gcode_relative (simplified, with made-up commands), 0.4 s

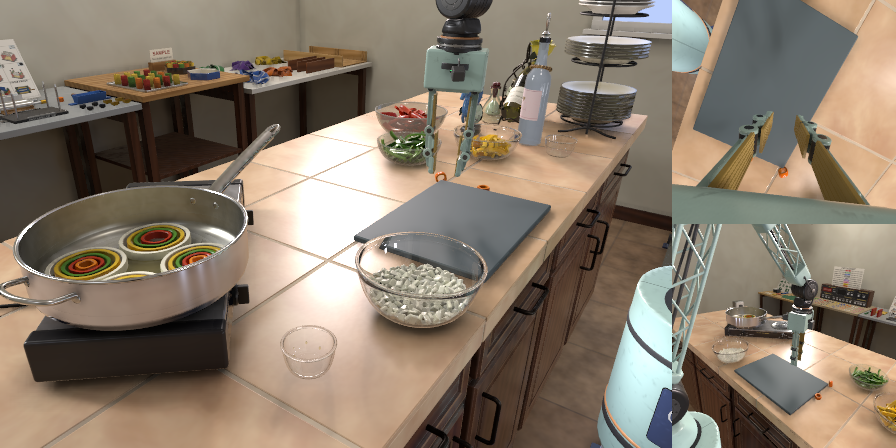R -36 -563 117, 2 0 -100, 32 -95 1, 44. Base. Camera 1004 -106 493, -73 -53 -43, -59 81 0

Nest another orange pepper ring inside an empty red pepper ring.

G91 G1 X-91.4 Y16.6 Z-14.6 A0.0 B0.0 C-13.2 S44.3
